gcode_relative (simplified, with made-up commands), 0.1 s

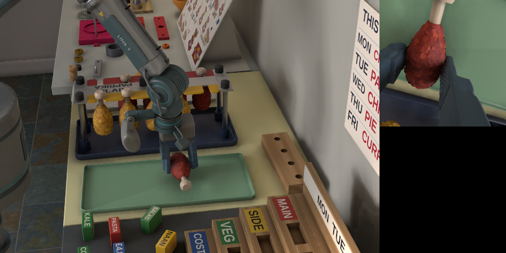R 482 -356 46, 3 15 -99, -98 19 0, 50. Camera 77 -1534 912, 31 80 -52, 93 -38 -2

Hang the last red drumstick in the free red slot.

G91 G1 X0.0 Y5.0 Z22.0 A-0.9 B1.1 C-1.0 S44.6
